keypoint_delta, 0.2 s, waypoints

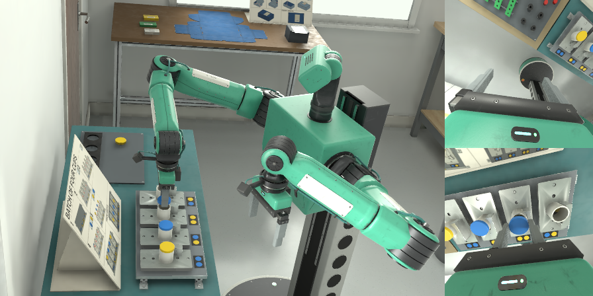R -57 1116 1519, 0 100 1, -14 -1 99, 42. L 208 892 1137, 0 100 0, -45 0 89, 110. Camera 1228, 6 51 86, 99 -12 0

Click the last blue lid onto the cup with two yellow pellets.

R500516501500500508502501489 L500500501
